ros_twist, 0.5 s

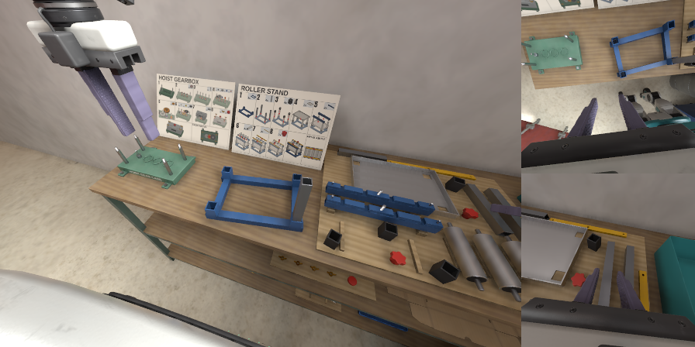R 634 -629 69, 70 2 -71, 2 -100 0, 42. L 380 340 339, 0 0 -100, 0 -100 0, 50. Base. Head 15 45. Camera 148 22 526, 68 19 -71, 27 -96 0

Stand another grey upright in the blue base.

right_twist: {linear: {x: 0.002, y: 0.000, z: -0.067}, angular: {x: 0.00, y: 0.00, z: -0.02}}
right_gripper: {position: 0.042}
left_twist: {linear: {x: 0.000, y: 0.000, z: 0.000}, angular: {x: 0.00, y: 0.00, z: 0.00}}
left_gripper: {position: 0.050}
cmd_vel: {linear: {x: 0.000, y: 0.000}, angular: {z: 0.000}}
head: {pan: 0.00, tilt: 0.00}
